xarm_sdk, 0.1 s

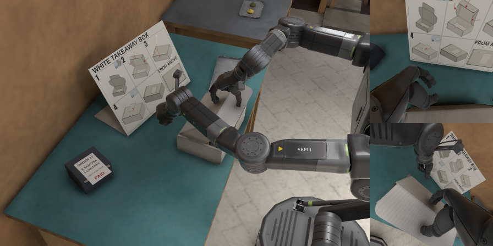R 495 -3 191, -13 -7 -99, 99 -7 -13, 68, tips 15 5 125, 23 88 125, 7 88 125, -10 40 66, -22 39 60. L 683 35 98, -19 -56 -81, -93 -17 33, 22, tips 15 -28 124, 24 -65 125, 6 -65 125, -10 -40 66, -21 -39 60. Base. Camera 299 930 1065, 25 -65 -72, -94 -35 -1
right.set_servo_cartesian([494.6, -2.8, 191.3, -172.5, 4.7, 86.6])
right.set_gripper_position(598)
right.move_thumb(15.5, 5.4, 124.6)
right.move_index(23.3, 87.9, 125.2)
right.move_middle(6.6, 87.9, 125.1)
right.move_ring(-9.8, 40.5, 66.3)
right.move_little(-21.5, 38.9, 60.0)
left.set_servo_cartesian([682.9, 35.0, 98.2, 157.6, -29.2, -68.3])
left.set_gripper_position(192)
left.move_thumb(15.0, -28.5, 124.4)
left.move_index(24.2, -64.9, 125.4)
left.move_middle(6.5, -65.4, 125.5)
left.move_ring(-9.8, -40.0, 65.9)
left.move_little(-21.3, -39.3, 59.8)
base.move(0.0, 0.0, 0.0)

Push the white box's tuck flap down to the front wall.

right.set_servo_cartesian([494.7, -3.2, 190.7, -172.6, 4.7, 86.5])
right.set_gripper_position(597)
right.move_thumb(15.2, 6.0, 124.7)
right.move_index(23.2, 87.8, 125.2)
right.move_middle(6.5, 87.8, 125.1)
right.move_ring(-10.6, 40.4, 66.3)
right.move_little(-21.3, 38.9, 60.1)
left.set_servo_cartesian([677.1, 24.0, 76.2, 157.2, -28.2, -68.5])
left.move_thumb(15.4, -28.4, 124.9)
left.move_ring(-9.9, -40.2, 65.4)
left.move_little(-20.9, -39.4, 59.5)
base.move(0.2, 0.1, 0.0)
